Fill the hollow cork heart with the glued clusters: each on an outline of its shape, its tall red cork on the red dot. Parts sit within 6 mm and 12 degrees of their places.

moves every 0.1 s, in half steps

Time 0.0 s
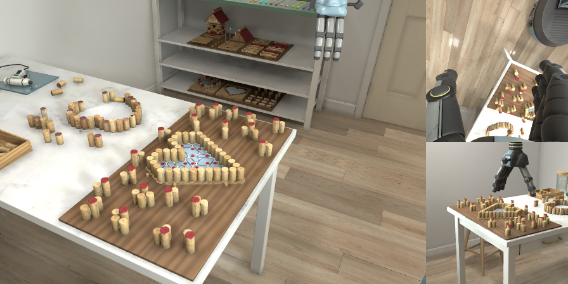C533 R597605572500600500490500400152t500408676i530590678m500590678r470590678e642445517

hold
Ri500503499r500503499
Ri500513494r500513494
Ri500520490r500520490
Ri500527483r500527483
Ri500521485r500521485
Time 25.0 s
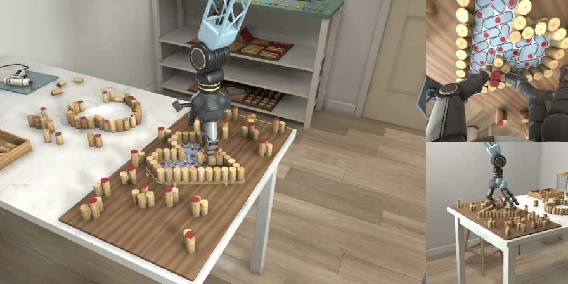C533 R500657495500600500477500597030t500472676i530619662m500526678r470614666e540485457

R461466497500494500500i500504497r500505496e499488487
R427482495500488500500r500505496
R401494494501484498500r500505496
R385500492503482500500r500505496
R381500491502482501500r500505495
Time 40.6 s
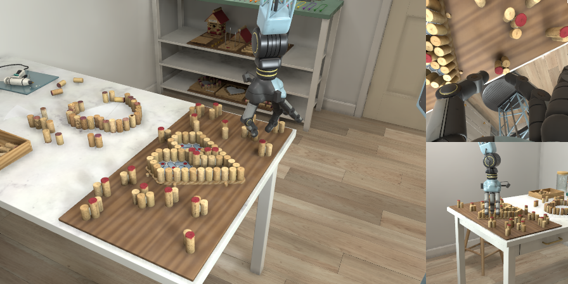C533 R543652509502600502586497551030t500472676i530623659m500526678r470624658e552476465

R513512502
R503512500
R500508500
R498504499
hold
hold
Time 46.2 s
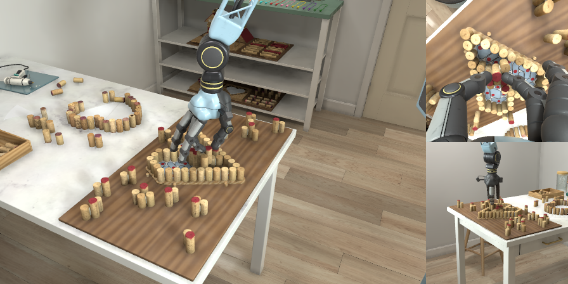C533 R501653484498600499410497456017t500478675i530595676m500519678r470595676e557482476

R500528503
R502526501t500504499m500494498r500499500
R501522498t500501500m500498500r500499500
R500516500t500499500m500501500r500501500
R500508500r500501500
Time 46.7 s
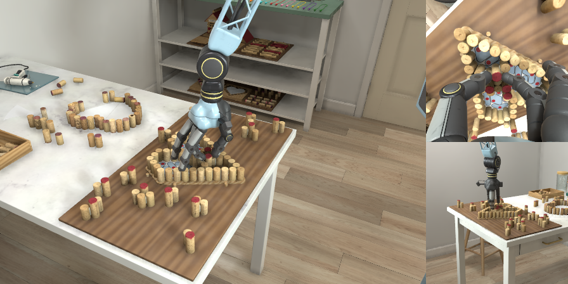C533 R501659485498600499410497456019t500478676i530595676m500520678r470595676e554487477

Rt500499500
Rt500499500m500501500
R500502500t500497500m500503500
Rt500496500m500504500
R500500500i500509496r500508496
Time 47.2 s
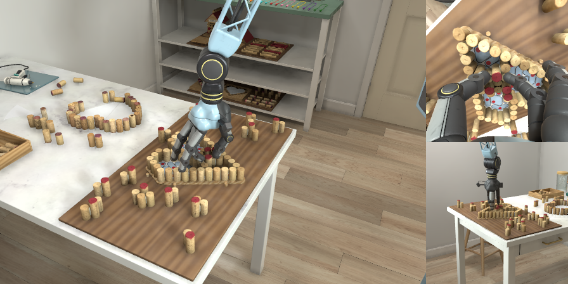C533 R501660485498600499410497456026t500474676i530595676m500523678r470596676e554487477

Ri500519490m500502500r500517491
R500496500i500519489r500522486
R500482500t500499500i500514490m500501500r500518487
R500468497i500509493
R490462483i500509492r500507494
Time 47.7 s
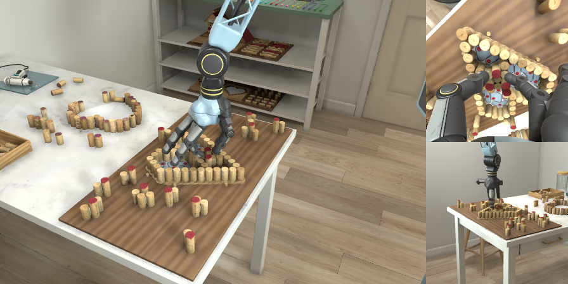C533 R501655484497600499410497457029t500472676i530618662m500525678r470621660e556485476

R474466464i500507494
R452480436500498500500i500505496r500503498
R438492414500496500500
R430500401501494498500
R429500400
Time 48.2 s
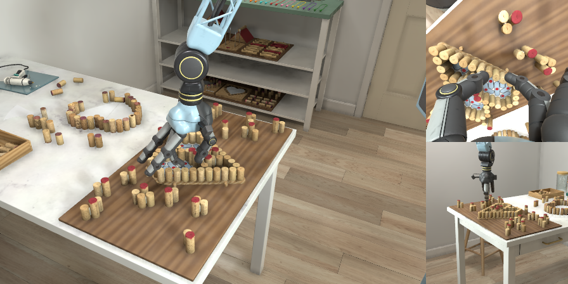C533 R486652464498600499411498454029t500472676i530625657m500525678r470625657e547482464

R434500406500496500500
R443500418
R462504443500498500500
R478508469
R493512490
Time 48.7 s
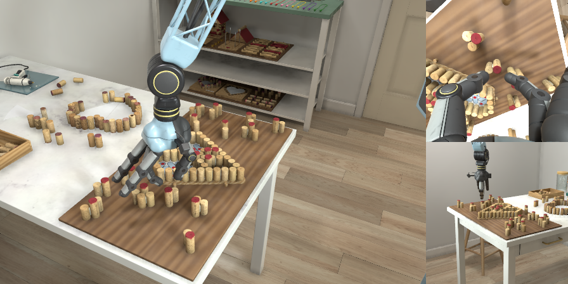C533 R474653448498600499412498452030t500472676i530625657m500525678r470624657e536485451

R498512499
R500508500
hold
hold
hold
R500510500
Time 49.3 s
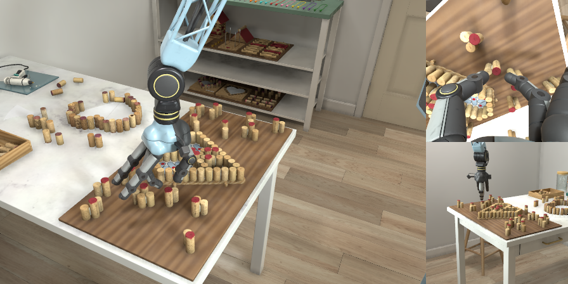C533 R474654448498600499412498452030t500472676i530625657m500525678r470624657e536486451

R502522501e496520512
R502528501e494524513
R500528503t500502500m500498500e490522503
R498518499t500505500m500495500e491514499
R500510497m500495500e496506499
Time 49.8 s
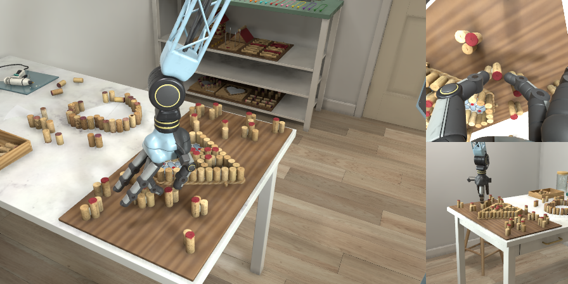C533 R474661448498600499412498452026t500474676i530625657m500523678r470624657e534491453

Rt500505500m500495500e498502499
R502502501t500505500m500496500
Rt500503499i500499501m500495498
Rt500505498i500495504m500491497r500496504
R500498500i500491508r500492506
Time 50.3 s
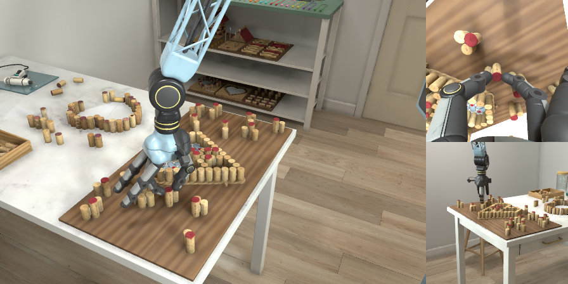C533 R474661448498600499412498452018t500478676i530624658m500519678r470624657e534492453

R501482498t500506498m500491497r500491507
R500462500i500492506r500491507
R501436506499504502500i500492506r500495503
R501422516500512500500i500492505r500498501
R503432537500532500500i500493505
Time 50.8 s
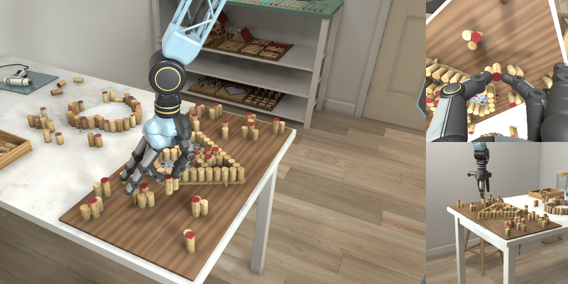C533 R475649449497600499410497456017t500478676i530610669m500519678r470605672e539482453

R505454555498550499500
R506478571498564499500i500496502r500504497
R506494578500570500500i500501499
R506500578500572500500i500501499r500505497
R506500581500572500500i500497501
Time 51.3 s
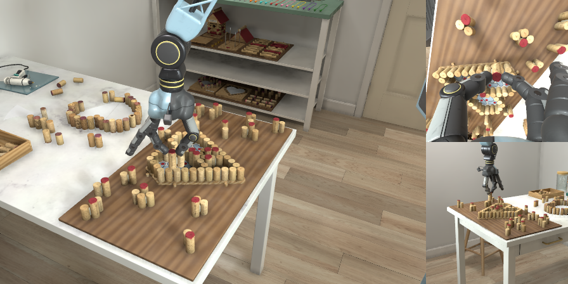C533 R476642468497600500401497514017t500478676i530606671m500519678r470603674e543478454

R508500582500572500500
R506500581500572500500i500495503
R505500580500572500500i500495503
R506500581500572500500
R508500579501572498500i500498501
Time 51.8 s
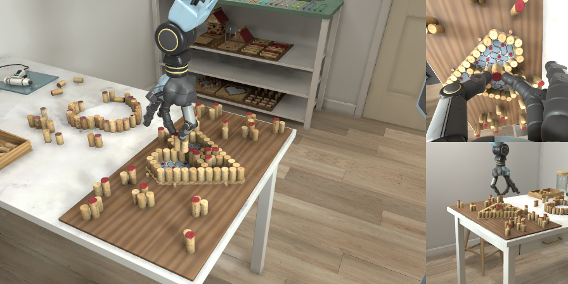C533 R478642490498600501433498574017t500478676i530599675m500519678r470608670e542482457

R506500578503570500500
R505500572502566501500
R505502565502558501500
R505514545500538500500
R501526523500520500500
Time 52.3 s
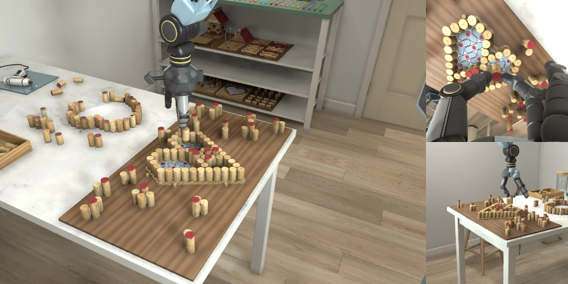C533 R479644508500600502482498598017t500478676i530598675m500519678r470608670e539488459

R501526508
R502520501503502500500
R500510500
hold
hold
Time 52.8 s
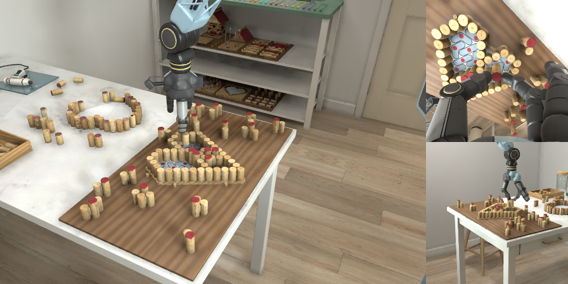C533 R479648509500600503486497599017t500478676i530598675m500519678r470608670e538491459

hold
R501506498
R500510500498502499500
R500514500
R500516500e502510511
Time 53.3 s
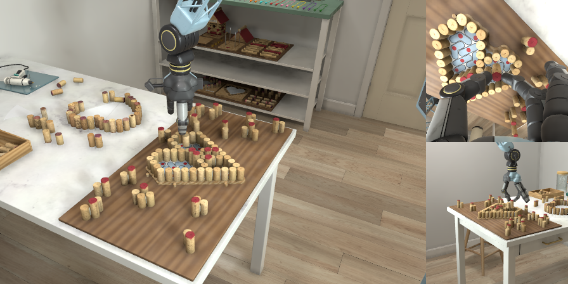C533 R480650509501600502487498599017t500478676i530598675m500519678r470608670e537493460

R500520497e499514512
R497526498e494518505
R496530495e492522504
R497530493t500504499m500494498e492520501
R500522497t500501499m500498499e493516500
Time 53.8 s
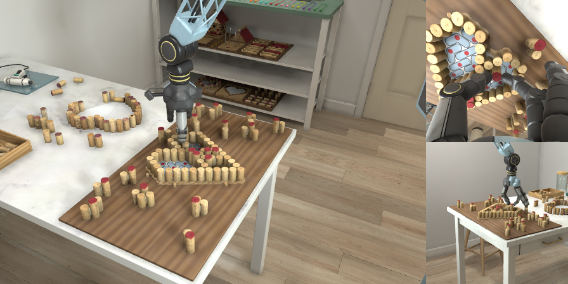C533 R479657508501600502487498599017t500478676i530598675m500519678r470608670e536498462

R500514497t500499500m500501500
R501508498
R500504500t500499500m500501500
Rt500499500
Rt500496500m500503500
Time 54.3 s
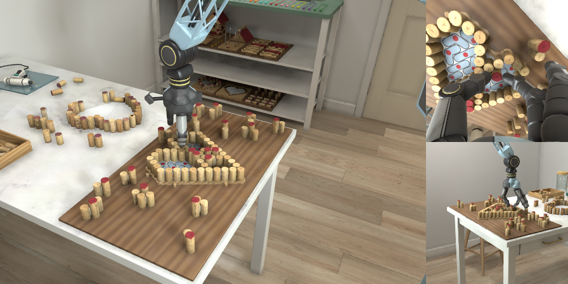C533 R479660508501600502487498599020t500477676i530598675m500521678r470608670e535500462

Rt500495500m500504500
Rt500496500i500505497m500504500r500503498
R500496500t500498500i500515491r500508494
R500482500i500519487r500511492
R506468502i500515490r500510492
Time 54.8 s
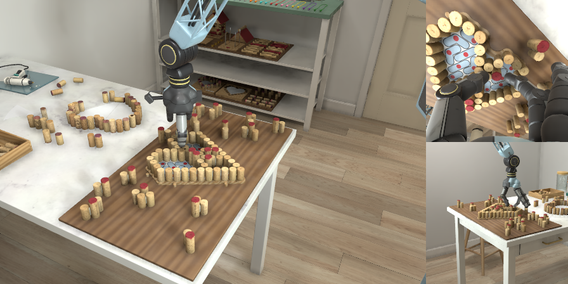C533 R479658508501600502487498599029t500472676i530611668m500525678r470613667e535499461

R522462511i500512491r500506495
R544466521i500507494r500505496
R575480539500502500500i500504496r500505496
R605494553i500503497
R620500559500504500500i500503497r500505495
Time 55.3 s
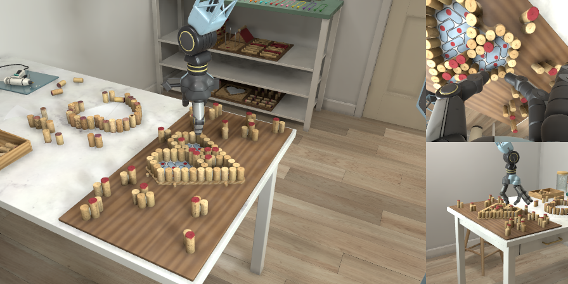C533 R495652516500600503488497599029t500472676i530620661m500525678r470620661e544489467

R624498561i500503497r500504496
R624500561500502500500i500503497r500505496
R622500560500504500500i500503497r500503497
R614500557i500503497r500504496
R600500549i500503497
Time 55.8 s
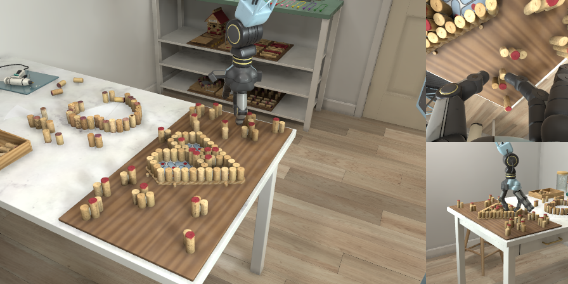C533 R525652531500600503491497600029t500472676i530618662m500525678r470623659e562483481

R567504533500502500500i500503497
R536508518
R514512505
R504512501
R500508500
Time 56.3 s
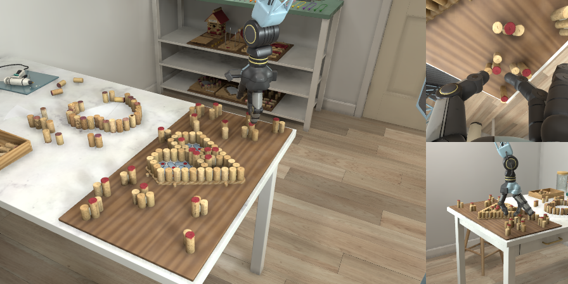C533 R538654537500600503492497600029t500472676i530616665m500525678r470625657e568484487

hold
hold
hold
R500512500
R500522500
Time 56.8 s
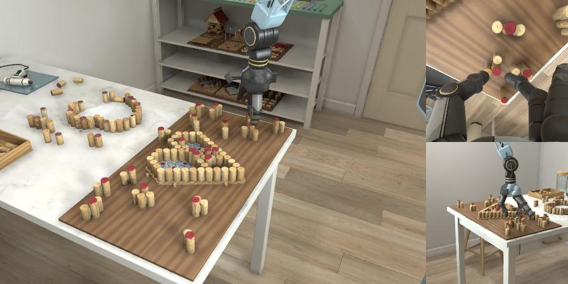C533 R538656537500600503492497600029t500472676i530616665m500525678r470625657e568485487

R498528499
R498526499500500500500t500502500i500509492m500498500
R500520500t500505500m500495500
R500510500
R500502500t500505500m500495500
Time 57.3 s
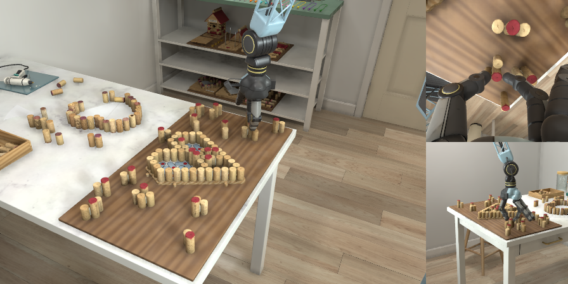C533 R537661537500600502492498600021t500476676i530620661m500521678r470625657e566490489

Rt500505500m500496500
Rt500503499i500504497m500496498r500498502
Rt500505498i500500499m500491497r500494505
R500498500i500495504r500493506
R500482500t500505498i500492506m500491497r500492506
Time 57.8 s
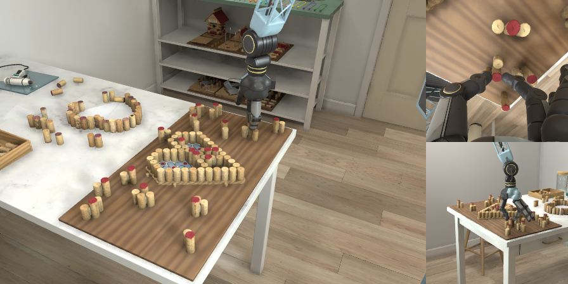C533 R537661537500600502492498600017t500478676i530618662m500519678r470619662e566490489

R500462497i500492506r500492506
R495436494i500492506r500492506
R483422486i500492505r500492505e510442468
R455432463i500492505r500492505e491450457
R427454443i500492505r500492505
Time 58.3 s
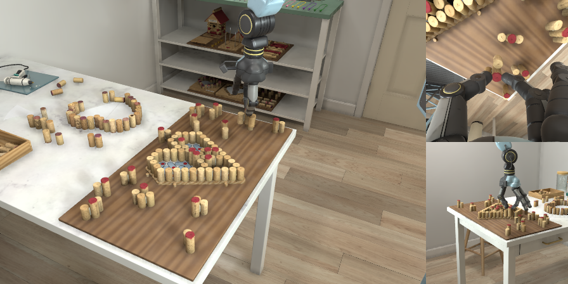C533 R531644531499600503492497600017t500478676i530606671m500519678r470607670e567477481

R407478427498498499500i500492504r500492505
R400494419r500492504
R399500418500498500500i500496502r500493503
R397500417i500496502r500495502
R395500416500498500500
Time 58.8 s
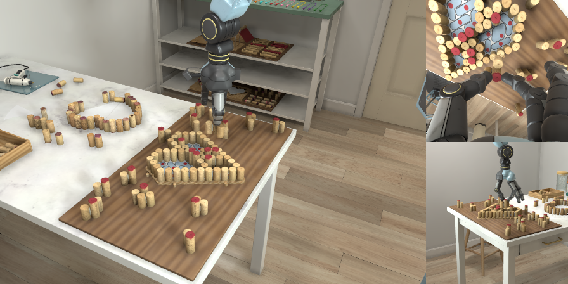C533 R504642510500600502490498600017t500478676i530597676m500519678r470596675e551477465

R399500418
R406500426500498500500
R420500433
R444502455
R470504476
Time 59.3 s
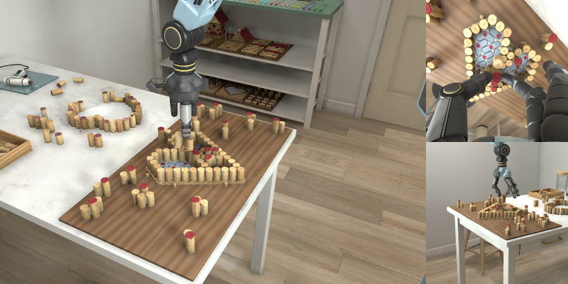C533 R483643493501600503489497599017t500478676i530596676m500519678r470596676e538481450

R489508492
R498508499
R500506500
hold
hold
hold
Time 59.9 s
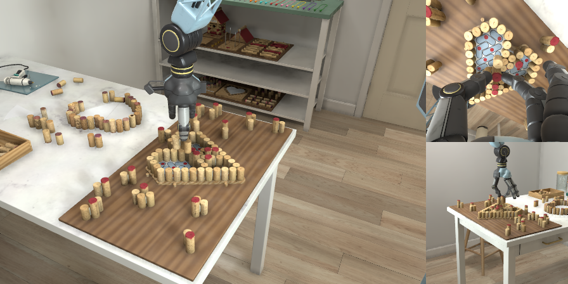C533 R482644492500600502489498599017t500478676i530596676m500519678r470596676e537482450

R500504500500498500500
R500510500
R500518500500498500500
R500522500
R500526500
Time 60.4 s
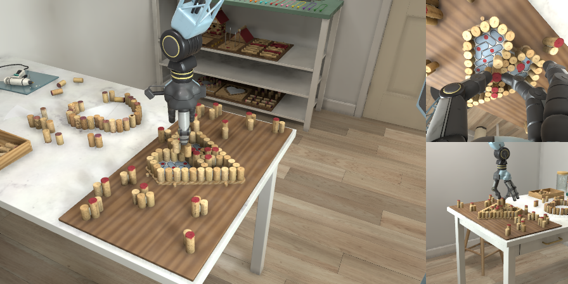C533 R482649492500600502488498599017t500478676i530596676m500519678r470596676e536485451

R500528500
R500528503
R502528504
R504530505
R504528505t500504499i500499500m500494498r500499501
